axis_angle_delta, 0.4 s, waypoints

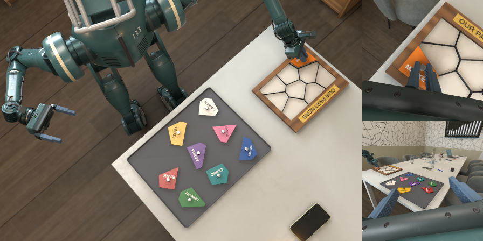R 263 -321 1025, 68 73 -7, 71 -64 28, 110. L 381 669 795, 44 37 -82, 64 -77 -1, 13. Base. Camera 829 -30 2271, -29 7 -95, 46 88 -8

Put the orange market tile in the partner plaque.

left position: 0.0 0.0 -0.8; gripper: 0.7
base: 0.0 0.0 0.0
